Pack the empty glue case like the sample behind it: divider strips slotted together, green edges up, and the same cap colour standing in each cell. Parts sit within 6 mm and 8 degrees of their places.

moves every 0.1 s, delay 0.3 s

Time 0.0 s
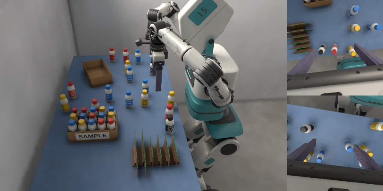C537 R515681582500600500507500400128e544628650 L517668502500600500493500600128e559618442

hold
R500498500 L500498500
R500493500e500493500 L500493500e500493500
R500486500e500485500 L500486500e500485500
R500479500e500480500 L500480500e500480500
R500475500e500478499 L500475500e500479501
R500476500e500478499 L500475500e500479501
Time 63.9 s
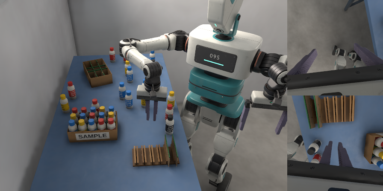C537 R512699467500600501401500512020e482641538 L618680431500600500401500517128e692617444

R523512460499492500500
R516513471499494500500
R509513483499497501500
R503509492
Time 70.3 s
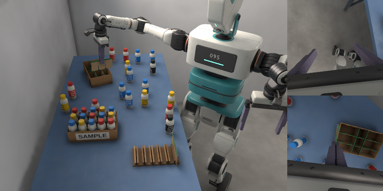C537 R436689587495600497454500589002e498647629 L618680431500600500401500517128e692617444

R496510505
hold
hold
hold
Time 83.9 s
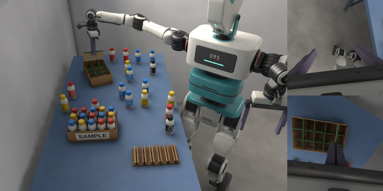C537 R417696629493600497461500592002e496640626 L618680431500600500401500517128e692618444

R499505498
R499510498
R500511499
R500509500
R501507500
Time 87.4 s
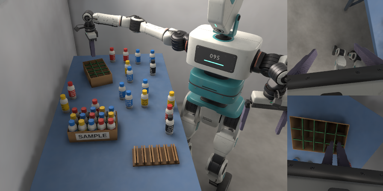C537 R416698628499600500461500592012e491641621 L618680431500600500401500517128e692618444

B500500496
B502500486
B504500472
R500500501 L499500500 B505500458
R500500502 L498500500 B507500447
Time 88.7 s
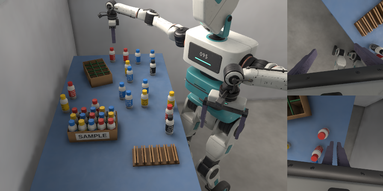C537 R450697684500600500494500600012e517641651 L574680430500600500413500549128e648617418

B503500476
R499499498500500500500 L501500499
R499499498
hold
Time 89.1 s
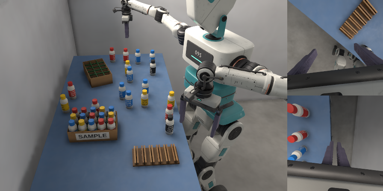C537 R471697704500600500510500600012e533641662 L554680435500600500421500562128e625617411

hold
hold
hold
R496499492500499501500
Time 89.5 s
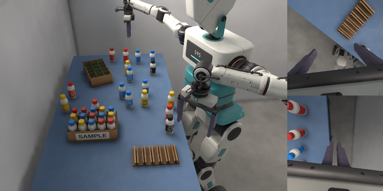C537 R473697705500600500511500599012e534641663 L553680435500600500422500563128e624617410

R491498481500499503500
R486497469500498504500
R482498459499497505500
R479499453498497506500
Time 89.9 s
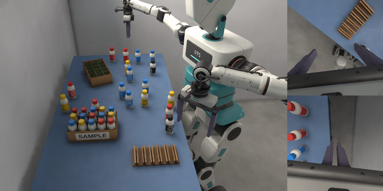C537 R472697703498600500510500599012e535641663 L553680435500600500422500563128e624617410

R477499450498497507500
R476499450499497507500
R477499450499497506500
R477499450498497507500
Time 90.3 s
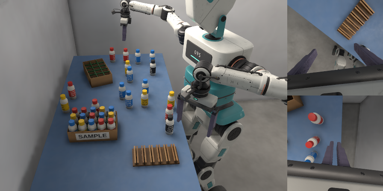C537 R464696685490600499506501600012e541639665 L553680435500600500422500563128e624617410

R477499449498496507500e493507499
R477499449498496507500
R476499450499497507500
R477500450499497506500
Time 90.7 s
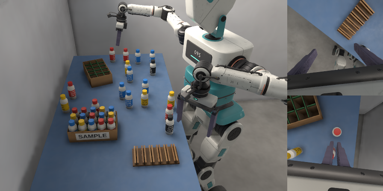C537 R453696663480598498502503600012e542639665 L553680435500600500422500563128e624617410

R477499450499496506500
R477500451499496507500
R477500451499497507500
R477499450499497507500
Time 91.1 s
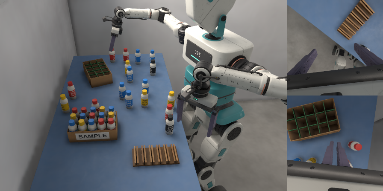C537 R443695640471596495496504600012e535642663 L553680435500600500422500563128e624617410

R477499449499496507534
R477499450499496507500
R478499450499497507500
R477499450499497507500
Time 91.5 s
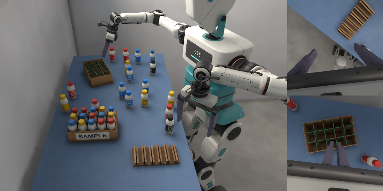C537 R433695618462592493490504599012e526644659 L553680435500600500422500563128e624617410

R477499450499497507500
R477499450499497507500
R478499450499496507500
R478499450499496507500
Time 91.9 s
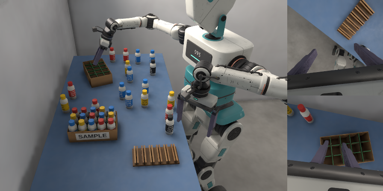C537 R423695596453588489485504599046e514648651 L553680435500600500422500563128e624617410

R478499450499497507500
R477499450499497507500
R477499450499497507500e480504466
R478499450499497507500e482502465
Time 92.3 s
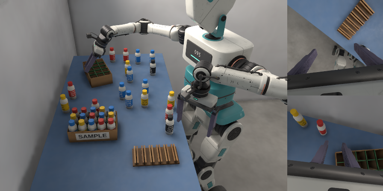C537 R413695573446583486479504598046e502652638 L553680435500600500422500563128e624617410

R478498450499496507500
R477498450499496507500
R477498450499497508500
R479498452499497507500
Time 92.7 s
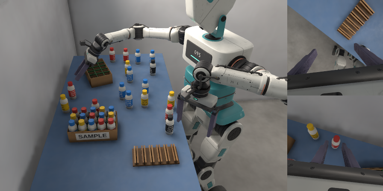C537 R403694551439577482474503597046e493654623 L553680435500600500422500563128e624617410

R481499456499497506500
R484499466499498506500
R489499477
R495499489500499502500
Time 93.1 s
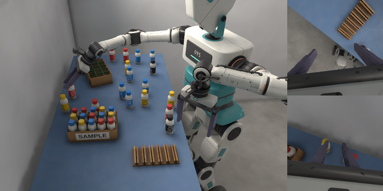C537 R393694529433571478469501595046e487655604 L553680435500600500422500563128e624617410

R498499497
hold
hold
R501506500
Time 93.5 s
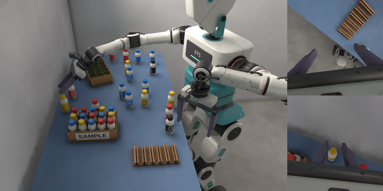C537 R390693520430567476467500595046e486655593 L553680435500600500422500563128e624617410

R502512499
R501518499
R501520499
R500519499
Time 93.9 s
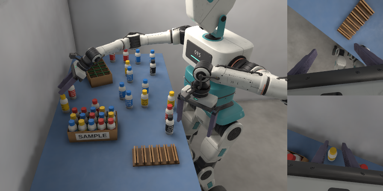C537 R390695520430567476467500595046e486656593 L553680435500600500422500563128e624617410

R500514500
R500508500
hold
hold
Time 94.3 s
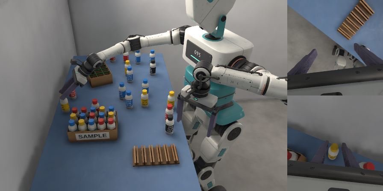C537 R390703520430567476467500595046e487659593 L553680435500600500422500563128e624617410

R500500500500500500460
R500500500500500500460
R500500500500500500460
R500500500500500500462
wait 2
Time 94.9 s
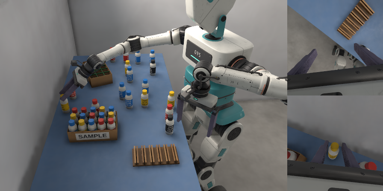C537 R390704520430567476467500595038e487660593 L553680435500600500422500563128e624617410

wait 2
R501490501
R502479503499501500500
R505466510499503500500
R510459518500506500500
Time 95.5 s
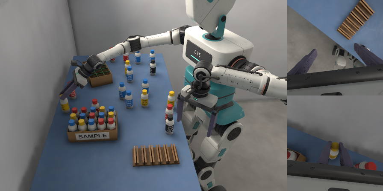C537 R390704520430567476467500595026e487660593 L553680435500600500422500563128e624617410

R515459528500509500500
R519464536500511500500
R522470543500513500500
R525477547500515500500e506489531
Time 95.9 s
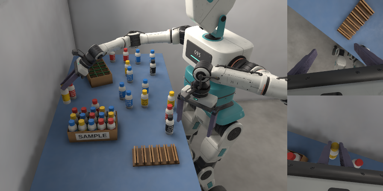C537 R393689526428567480474500596026e486655598 L553680435500600500422500563128e624617410

R527482548500516500500e507490529
R528486549501516499500e509493529
R528489551501516499500
R528492551500516499500
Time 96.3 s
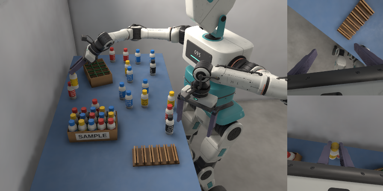C537 R404677545425566495494501600026e488650611 L553680435500600500422500563128e624617410

R528494551500517500500
R529496551500517500500
R528497550500516499500
R526499546501515499500
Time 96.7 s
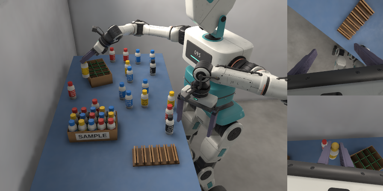C537 R416672567427567512517501599026e493648624 L553680435500600500422500563128e624618411

R521500536501512499500
R515500525500509500500
R508500513
hold
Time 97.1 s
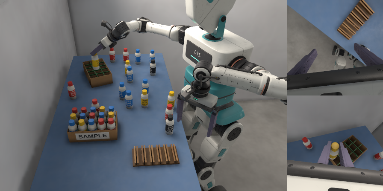C537 R428671587431567529539500592026e499648634 L553680435500600500422500563128e624618410

hold
hold
hold
R500507501
